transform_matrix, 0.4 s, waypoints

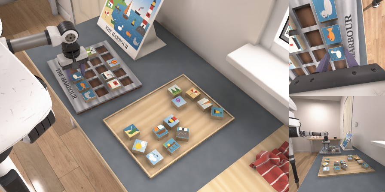R 553 271 43, 0 0 -100, -97 23 0, 48. Base. Camera 100 -552 982, 47 44 -76, 71 -71 3
matrix: -0.226 -0.974 -0.004 0.553 -0.974 0.226 0.000 0.271 0.001 0.004 -1.000 0.043; gripper: 0.048
base: 0.000 0.000 0.000

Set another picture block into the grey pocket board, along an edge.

matrix: -0.225 -0.974 -0.006 0.552 -0.974 0.225 -0.001 0.259 0.002 0.006 -1.000 0.074
